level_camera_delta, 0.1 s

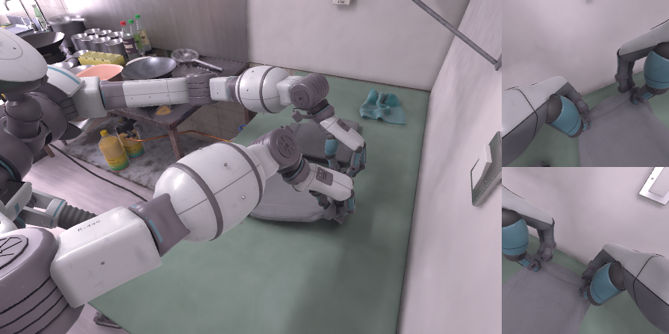R 179 565 452, 18 97 14, 93 -12 -35, 0, tips 22 47 153, 30 68 154, 6 67 154. L 231 567 570, -1 97 -22, -89 9 45, 0, tips 22 -50 152, 30 -70 153, 6 -71 153. Base. Camera 697, -4 68 73, 100 5 0

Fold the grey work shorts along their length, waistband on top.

R507484497499500497501t499506498i499496498m500498499 L507483497499500497499t500498499i500503499m500501499 B500500500
